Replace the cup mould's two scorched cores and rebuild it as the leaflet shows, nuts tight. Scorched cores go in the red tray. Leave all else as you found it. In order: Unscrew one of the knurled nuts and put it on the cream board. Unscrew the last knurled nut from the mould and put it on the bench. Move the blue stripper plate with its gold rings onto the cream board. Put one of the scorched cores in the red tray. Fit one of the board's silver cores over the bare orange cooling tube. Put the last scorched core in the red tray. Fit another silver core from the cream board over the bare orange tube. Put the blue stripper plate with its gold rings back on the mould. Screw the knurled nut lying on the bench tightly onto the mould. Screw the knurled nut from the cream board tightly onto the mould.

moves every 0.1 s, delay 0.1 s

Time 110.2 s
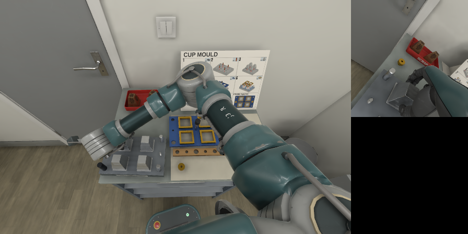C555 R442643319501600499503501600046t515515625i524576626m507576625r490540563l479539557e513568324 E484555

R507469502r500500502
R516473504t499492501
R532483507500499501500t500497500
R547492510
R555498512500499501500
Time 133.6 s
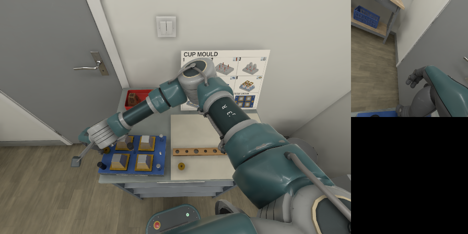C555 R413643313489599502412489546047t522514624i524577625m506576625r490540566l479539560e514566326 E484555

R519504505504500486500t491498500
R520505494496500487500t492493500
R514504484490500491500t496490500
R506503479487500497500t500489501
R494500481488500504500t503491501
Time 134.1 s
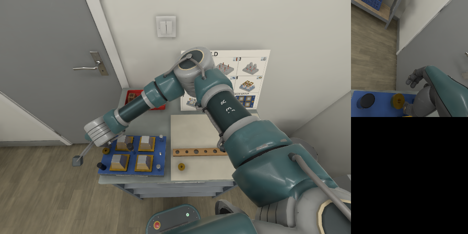C555 R422644313508600502411506546040t510521623i524577625m506576625r490540566l479539560e511559325 E484555

R485498486491500510500t506495501
R481497496498501513500t505499500
R482497505505501514500t505504500
R488498514511501509500t502506500
R496498519514501503500t499508500
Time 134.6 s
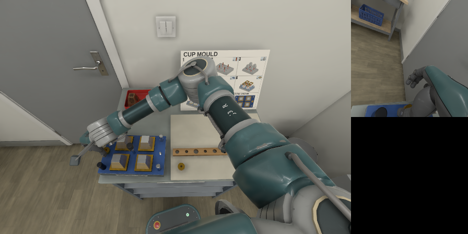C555 R415644309492599493411496546054t517507624i524577625m506576625r490540566l479539560e514566325 E484555

R506500519513501495500t495508500
R515503515510500489500t492505500
R521504505503500486500t490499500
R522505494496500486500t492494500
R515505484490500491500t495491501
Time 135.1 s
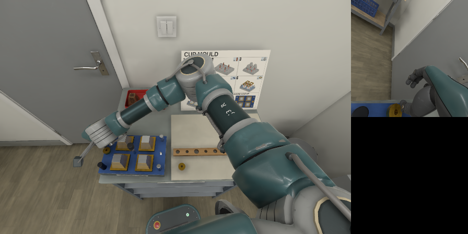C555 R418643316501600510411496546038t516524624i524577625m506576625r490540566l479539560e513563325 E484555

R505503479487500497500t499491501
R494500481488500504500t502494500
R486498487491501510500t504497500
R482497497497501513500t505501500
R482497506504501513500t504504500
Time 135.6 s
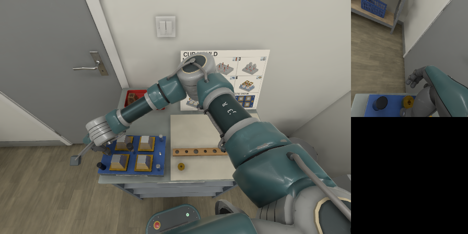C555 R419644308501600490411506545052t512509624i524577625m506576625r490540566l479539560e514564326 E484555

R488497514511501509500t502508500
R496498519515501503500t499510500
R506500519514501495500t495509500
R515503516510500489500t492505500
R520505506503500486500t490499500
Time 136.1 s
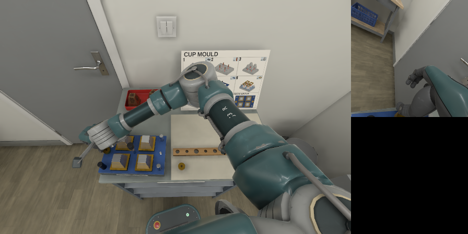C555 R414643315491599507412489546042t522519624i524577625m506576625r490540566l479539560e514568325 E484555

R521505494496500486500t492494500
R515504484490500491500t496491501
R508503480488500497500t500490501
R507500483494500504500t503493500
R510498489502500508500t505496500
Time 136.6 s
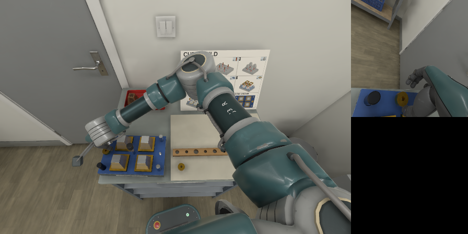C555 R422645311508600498411508545046t509515624i524577625m506576625r490540566l479539560e513562325 E484555

R508498495504500507500t504501500
R503499498t503504500
R500500499500500500500
hold
hold
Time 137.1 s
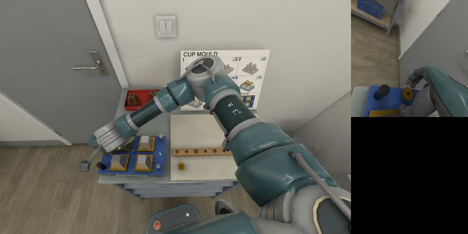C555 R425644308499600500411500545046t515516624i524577625m506576625r490540566l479539560e519565327 E484555

Rt500501500
Rt500501500
R496501501499500497500
R491502504497500491500
R485502502494501494500
R482499494492501504500
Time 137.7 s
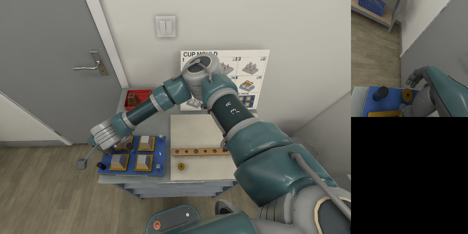C555 R423645309506600497411506545045t515517624i524577625m506576625r490540566l479539560e514563326 E484555

R482497494495500511500
R482496502502500514500t502507500
R484496510508501512500t501509500
R491498517513501507500t498510500
R501499519514501500500t496508499
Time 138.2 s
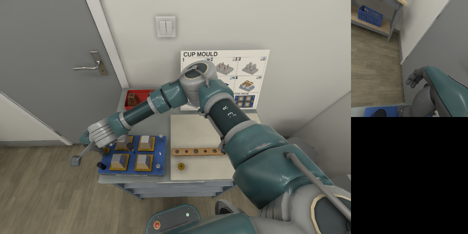C555 R414644310491599495411494546048t519513625i524577625m506576625r490540566l479539560e515569325 E484555

R511501516512501492500
R517502508507500488500t494500500
R519503497499500487500t496498500
R515503487492501489500t498496501
R508502482488501494500t500495501
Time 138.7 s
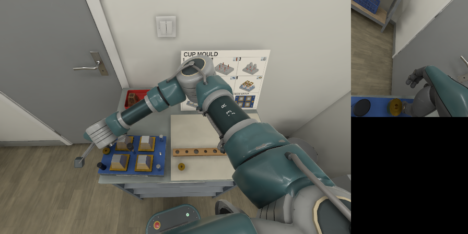C555 R419644316502599510411497545039t514523624i524577625m506576625r490540566l479539560e513564325 E484555

R498501480487500501500t503494501
R488499483489500508500t506496500
R482498490494500512500t508499500
R479496499501501514500t508505500
R482496509507501512500t505509500
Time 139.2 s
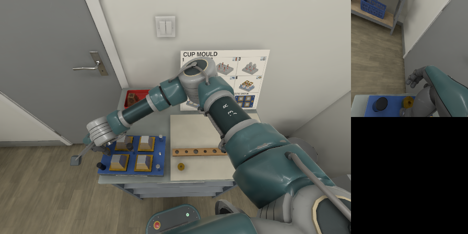C555 R418645308500600491411504545053t513509624i524577625m506576625r490540566l479539560e514567325 E484555

R490497517513501507500t501511500
R497496517513501503500t498509499
R499492510507500502500t495504499
R505491500501500500500t495501500
R516493491498500495500t497497500
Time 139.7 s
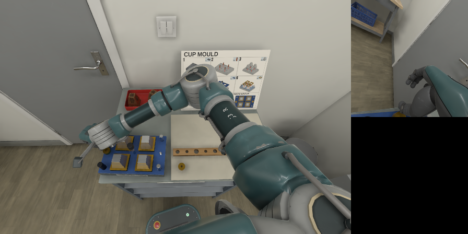C555 R413643314489599506412487546042t519520624i524577625m506576625r490540566l479539560e516570325 E484555

R524498486496500492500
R526505484496500491500t499494501
R520508488497500494500
R510512493498500497500t500493501
R502509498t500498500
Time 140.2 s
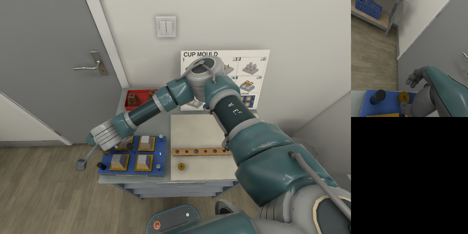C555 R424642309499600501411499546043t515518624i524577625m506576625r490540566l479539560e519566327 E484555

hold
hold
R499501499
Re494491500
Rt500501500e492483501
R499501499500498500500t500502500i500499500m500499500e492481501
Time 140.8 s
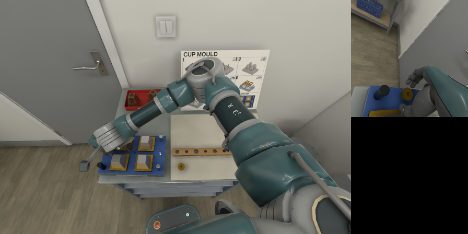C555 R425645309500600500411500546045t515516624i524577625m506576625r490540566l479539560e518566327 E484555

R499501499500483499500t500505500i500495500m500496500e499482502
R499502498500463499500
R500501500500463501500t499505500i500495500m500496500
R499501502501476502500t498504500i500495500m500496500e485470496
R499500500500486501500t499503500i500495500m500496500
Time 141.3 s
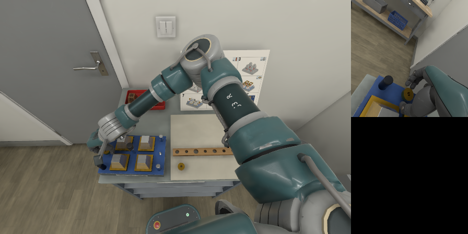C555 R425645308501600499400501509036t516521624i524572625m506572625r490540566l479539560e515551327 E484555

R499499498500489500500t500503500i500495500m500496500
R499499497500489500500t500504500i500495500m500496500
R498499499501490501500t500504500i500495500m500496500
R498498500501491501500t500499500i500495500m500496500e466470478
R499499499500490501500i500495500m500496500e471478480
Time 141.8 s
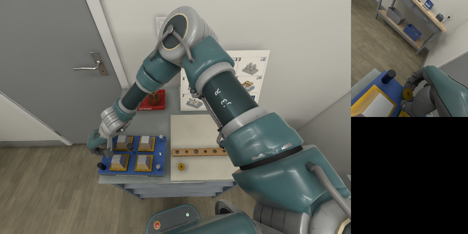C555 R425645308500600500401500486026t515524625i524564625m506566625r490540566l479539560e503537321 E484555

R501500498499489499500i500500499m500496501e486491490
R502500498500490499500i500501500m500496501e496501498
R502500499500488499500m500495500e498504500
R500500498500476500500t500504500i500498500m500498499e496509500
R501501498500464500500t501514497i499493497m500494496r500500498l500501498
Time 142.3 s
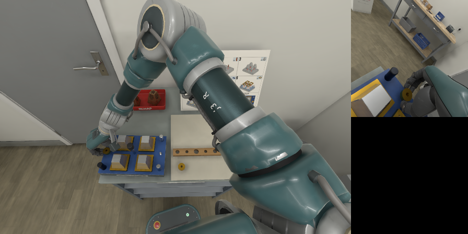C555 R425645308500600500406500467025t515523624i524564626m506561626r490540566l479539560e496532316 E484555

R502500498500472500500t502523494i498489496m499490495r500500497l501500497e493512499
R501500498500488500500t502525492i498486495m499487494l501500497
Rt502520494i498488496m500489495r500500497l501501497
R501499498t501516496i498490498m500492497r500500497l501500497
Rt502519495i498489497m500491496r500500497l500500498
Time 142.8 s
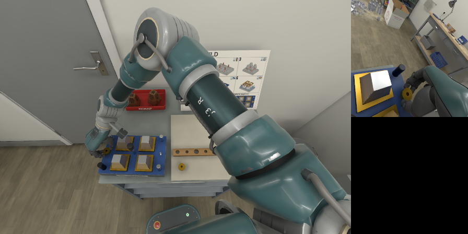C555 R425645308500600500424500435020t515526624i524563625m505560625r490540563l479539557e494536316 E484555

R502499498500513500500t502523493i498487496m499489495r500500497l500500498
R504499498500534500500t502524492r500500497l500500498e519493509
R503498498500547501500t504524492l500501498e523494511
R502498498500550501500m500488494r500501498l500501498
R502499498500549500500t507523493e532527519
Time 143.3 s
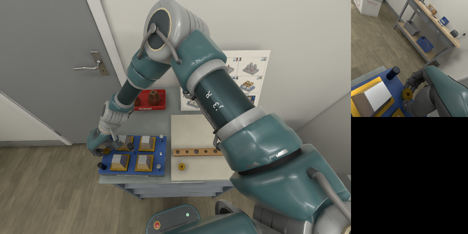C555 R425645308499600500404499471020t512527624i524563625m505561625r491540558l479540553e500534318 E484555

R503499498500548500500
R504499498499547499500r499501499l500501499
R502499496500548500500i497486495m500487494
R501499496500549499500e499553498
R501499496500550499500i497485495r500501499e494562492
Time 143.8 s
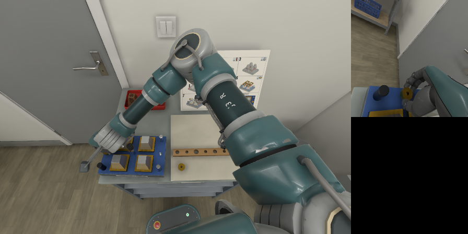C555 R425645308499600500412499548019t514528624i524564626m505561625r490541557l478541551e509551324 E484555

R501499496499552500500e489568483
R500499496500552500500e484572473
R501499496500552499500e476560467
R501500496499553499500e469533469
R501499497499553499500t508522493r500501500
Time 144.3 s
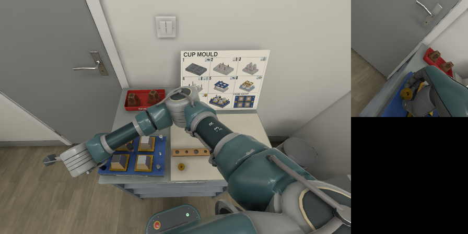C555 R425645308499600500495500600019t512528624i523563626m505561625r490542556l478542551e503585315 E484555

R501499497500552499500e464501477
R500499497500547499500e466484485
R500499497500529499500
Rt512522493
R500498497499503500500
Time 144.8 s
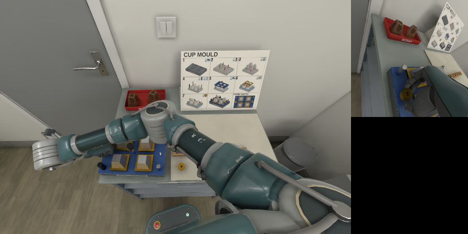C555 R426645309500600501569500572018t509528623i523562625m505561625r490543556l478542551e488585305 E484555

hold
Rt514522493i498486495
Rt511516496i498490497m500491497
Rt503505499i499497499m500497499
Rt499499500i499501500m500501500
R499499498500500500500t500499500i499501500m500501500
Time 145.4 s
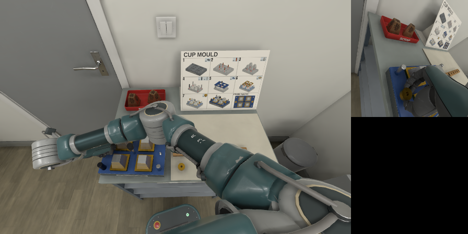C555 R426645308500600501571500571019t509528623i524563626m506561626r490543556l478542551e487585305 E484555

R500499498500495500500t500498500i500501500m500501500
R500500499499475500500t501497500i500501500m500501499
R500500499499455500500t502494500i500506499m500507499r500499502l500499501e526496521
R501499500500446500500t504495501i500508499m500510499r500497503l500499504e537503523
R501499500500444500500t504497501r500498506l500499503e540498524
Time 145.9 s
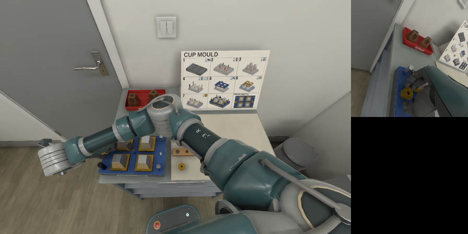C555 R425645308500600500532500595030t510523623i524569625m506568625r490542557l478541551e493583310 E484555

R501499501501444500500t504499501i500502500m501503500r500499505l501499505
R501499500501450500500l500500503
R501499499500470500500m500498500r500500502l500500503
Ri500499500m500499500r500500502l500500502
Rr500500502
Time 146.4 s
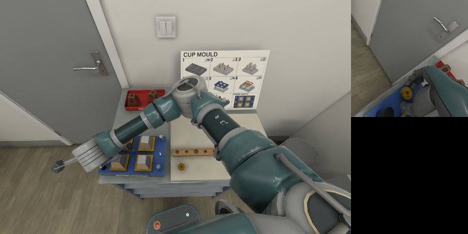C555 R425645308500600500455500589037t514521625i524573625m506573625r490541563l478540557e509577321 E484555

R499500499500500500500r500500502
Rr500500502l500500501
hold
R500500499500495500500t500504500i500497500m500497500l501499501
R500500500500475500500t500506500i500495500m500495500e520492509
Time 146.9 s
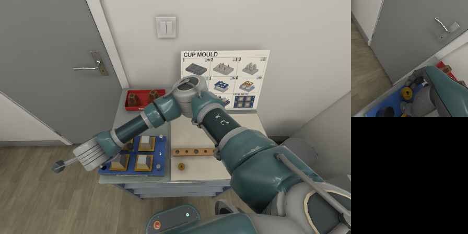C555 R425645308500600500455500589036t515521625i524572625m506572625r490540566l478540559e510577321 E484555

R500500500500460500500m500495500
R501499500500470501500t500505500i500495500m500495500
Rt500501500i500495500m500495500
R499500499500498500500i499500500m500495500
R499500499500505500500t500502500i500499500m500499500
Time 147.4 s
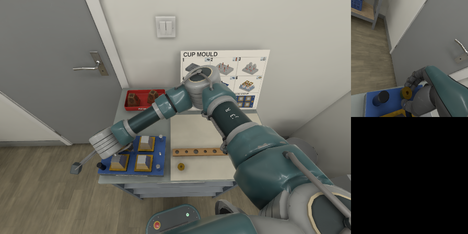C555 R425645309499600500422499563024t515526625i524567626m506565625r490540566l479539559e518572325 E484555

R500500498500526500500t501513496i499495498m500497498r500500498l500500499
R500500498499546500500t502522493i499490497m499493496r500500497l500500497
R498500498500555500500t503521493i498489497m499492496e465535476
R498499499501557500500t506522493i498488496m500492497r500500497l501500497e465546467
R498499499500558500500t509523493i498488497r500500497
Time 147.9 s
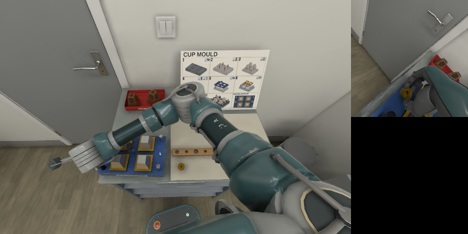C555 R425645309499600500477500597018t509530623i524565625m506562623r490540563l479539557e508581319 E484555

R499499498500557499500t512524492m500492498l501501498e459513471
R498499498500557499500t515523492i498488496m500494498r500500497l500500498e457493477
R496498500501552500500t515520493i498487496l500500498e461480484
R495497501501532500500t517517494r500500497l500500498e475481492
R496497501501512500500t512518494i498487496m499494498l500501498e489488498
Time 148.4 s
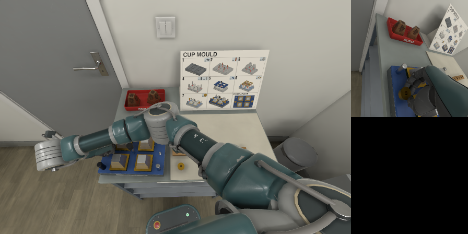C555 R426645309500600500567500574007t504539621i524564625m507557623r491540559l479539553e489587306 E484555

Re497496500
Rt513518494i498485496m499493497r499501499l500501499
Rt513517494i497486496m500495498
Rt512506499i498494498m500503501r500500501l500500501
R495498502500500501500t511488503i499506500m501516503r500500504l501499505
Rt511476504i500514500m501523503r500499508l500499505
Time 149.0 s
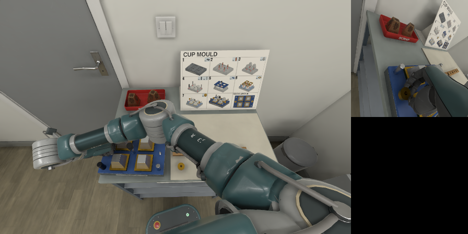C555 R426645308501600500571500571004t504540621i525564626m506555622r490541558l479541552e487585306 E484555

Rt512474503i500514500m501524502
Rt508482501i499510500m500520501r500500504
R503497500t502494500i499503500m500513500l500500502
R504486499t499500500e501487507
R504476500t499502500e499475511
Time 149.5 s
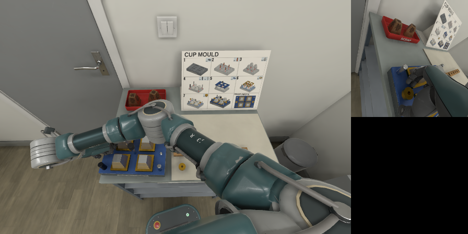C555 R425644308500600500570500571052t516513624i524579626m507580625r490540565l478540557e487584305 E484555

R503470500m498505500l501500501e499468512
R502468500m498502500e498468510
R501468499m499497500e498468508
R503469499m500494500e500468508
R512471497500502500500m501494500e507469511
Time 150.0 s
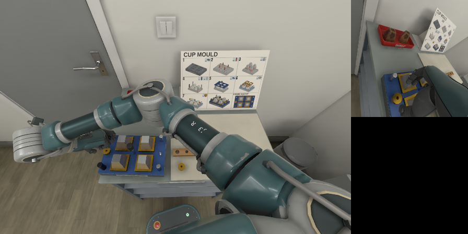C555 R426630309500600500571500571052t515515624i523579626m506585625r490540566l479540559e486569310 E484555

R523476495500505500500e512472513
R538486493500508500500e524479518
R550495491499510500500e531487520
R556499490499511500500e535491520
R557500489500511499500e536495518
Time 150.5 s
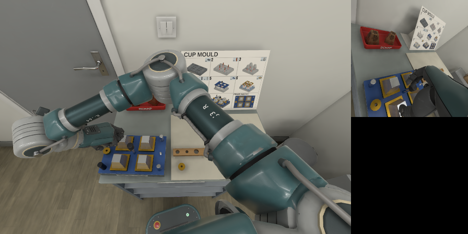C555 R441620306499600500578500563049t515515624i523579626m507579625r490540566l479540559e495556319 E484555

R556500489500511499500e536490516
R555500489499511500500
R555501489499511500500e532464509
R556501489500511499500e528460505
R555499489500512499500e536478506
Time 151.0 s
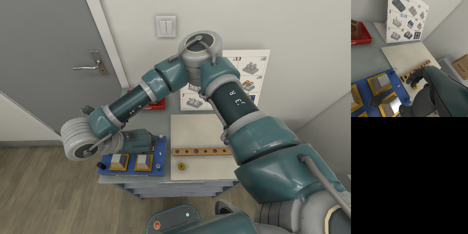C555 R471620301499600500589501546049t515515624i523579626m507579625r490540566l479540559e514547326 E484555

R555502489499512499500e541494506
R554505490499511499500e537487503
R548510491499509499500e534492502
R532519493500507499500e521508502
R516529495e509520504
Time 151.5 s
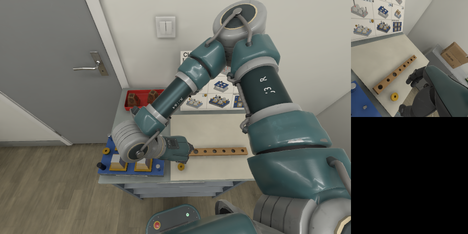C555 R500622296499600500596501528049t515515624i523579626m507579625r490540566l479540559e532538329 E484555

R505533498500501500500e498522502
R500533499e497524502
R499529498e499527502
R500524498
R500513499
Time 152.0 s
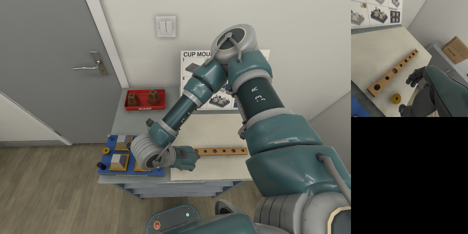C555 R504638295500600500597501525049t515515624i523579626m507579625r490540566l479540559e533550330 E484555

hold
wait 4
R499500498
hold
hold
R499501499i500499500
